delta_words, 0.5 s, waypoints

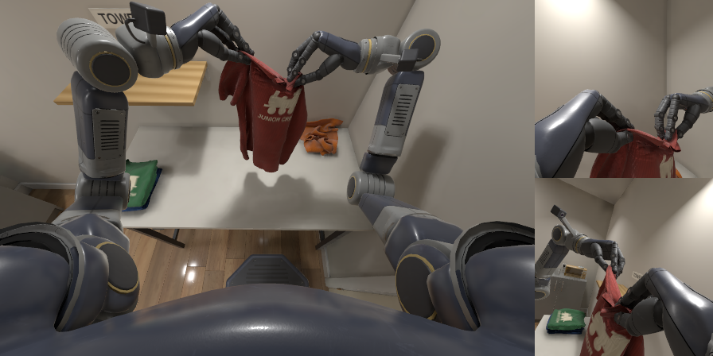R 59 237 399, -76 63 -13, -63 -68 39, 0, tips 14 37 125, 21 50 125, 4 50 126, -13 48 122, -27 49 109. L -45 191 400, 73 63 25, -18 53 -83, 0, tips 14 -41 125, 23 -51 126, 5 -51 126, -13 -47 121, -28 -49 109. Base. Head 0 60. Camera 694, 0 87 50, 100 0 0

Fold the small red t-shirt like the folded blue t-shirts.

R left 24 down 15 near 2 tipnear 4t504530487i499483492m501490495r500500500l500500500 L right 9 up 39 near 9 tipaway 11 ccw 6 tipleft 6t505469485i496518491m500508496r500500500l500499500 B500500500 E500499
